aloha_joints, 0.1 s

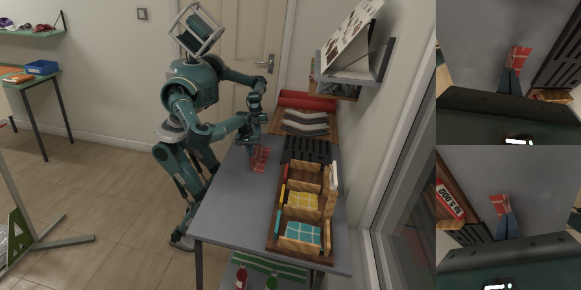R joints 81 56 -95 129 -112 71 -15, 386 -162 847, 22 15 -96, -97 0 -22, 2. L joints 68 29 -81 119 -119 88 -3, 383 33 844, 20 -15 -97, 98 0 20, 2. Torso joints 341. Base. Camera 573 -1355 1629, -24 82 -52, 95 30 2
[1.188, 0.504, -1.422, 2.085, -2.081, 1.538, -0.056, 0.02, 1.422, 0.976, -1.665, 2.249, -1.955, 1.244, -0.261, 0.02, 0.341, 0.000, 0.000, 0.000]

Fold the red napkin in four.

[1.159, 0.510, -1.464, 2.143, -2.175, 1.534, -0.002, 0.00, 1.381, 0.996, -1.692, 2.310, -2.073, 1.226, -0.199, 0.00, 0.341, 0.000, 0.000, 0.000]
